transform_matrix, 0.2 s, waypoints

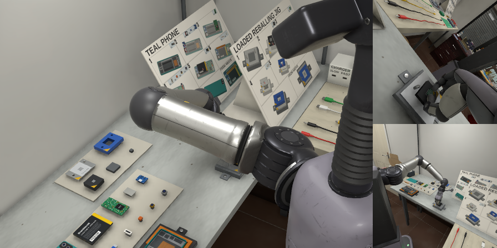R 2 -474 30, 0 0 -100, -61 79 0, 4, tips 15 26 91, 15 48 92, 6 36 57, -8 35 51. Base. Camera 454 375 900, -27 -74 -61, -92 38 -6
matrix: -0.792 -0.611 0.002 0.002 -0.611 0.792 0.004 -0.474 -0.004 0.002 -1.000 0.030; gripper: 0.004; thumb: 0.015 0.026 0.091; index: 0.015 0.048 0.092; middle: 0.006 0.036 0.057; ring: -0.008 0.035 0.051
base: 0.000 0.000 0.000

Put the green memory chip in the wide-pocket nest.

matrix: -0.787 -0.617 0.002 0.002 -0.617 0.787 0.004 -0.474 -0.004 0.002 -1.000 0.026; gripper: 0.000; thumb: 0.015 0.029 0.090; index: 0.016 0.045 0.090; ring: -0.008 0.034 0.051
